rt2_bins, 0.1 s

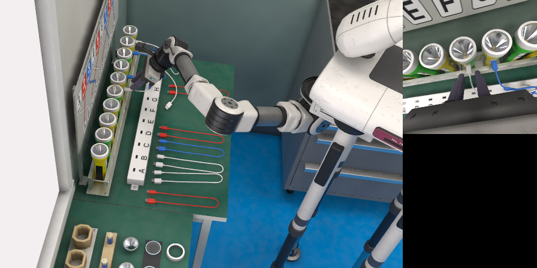R 834 152 927, 50 29 -81, 50 -87 0, 24. Base. Camera 24 1297 2285, 28 -60 -75, -84 -53 12

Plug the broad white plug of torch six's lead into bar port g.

0 120 114 126 126 132 152 180 128 128 128
